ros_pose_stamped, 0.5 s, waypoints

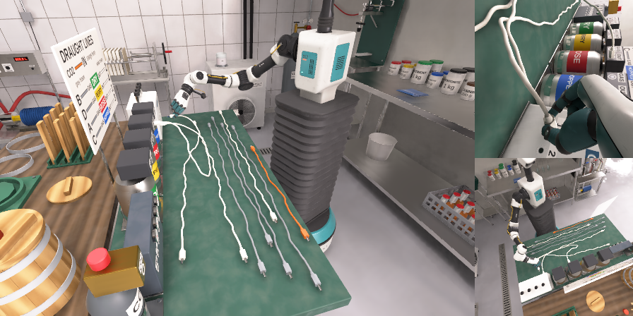R 572 -463 910, 64 -25 -72, 37 93 0, 4, tips 16 34 124, 16 60 125, 7 45 63, -11 43 56, -22 42 51. Base. Camera 1003 726 1444, -48 -67 -56, -81 59 -1
pose: {position: {x: 0.5716, y: -0.4631, z: 0.9102}, orientation: {x: 0.175, y: 0.912, z: -0.068, w: 0.366}}
gripper: {position: 0.0041}
thumb: {thumb_x: 0.0155, thumb_y: 0.0335, thumb_z: 0.1237}
index: {index_x: 0.0163, index_y: 0.0599, index_z: 0.1250}
middle: {middle_x: 0.0066, middle_y: 0.0453, middle_z: 0.0625}
ring: {ring_x: -0.0105, ring_y: 0.0432, ring_z: 0.0558}
little: {little_x: -0.0221, little_y: 0.0419, little_z: 0.0509}
base: {forward: 0.0000, left: 0.0000, turn_left: 0.000}

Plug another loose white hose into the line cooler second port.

pose: {position: {x: 0.5844, y: -0.4897, z: 0.8896}, orientation: {x: 0.167, y: 0.917, z: -0.067, w: 0.357}}
gripper: {position: 0.0000}
thumb: {thumb_x: 0.0202, thumb_y: 0.0655, thumb_z: 0.1086}
index: {index_x: 0.0216, index_y: 0.0289, index_z: 0.1090}
middle: {middle_x: 0.0066, middle_y: 0.0454, middle_z: 0.0624}
ring: {ring_x: -0.0103, ring_y: 0.0426, ring_z: 0.0559}
little: {little_x: -0.0217, little_y: 0.0419, little_z: 0.0511}
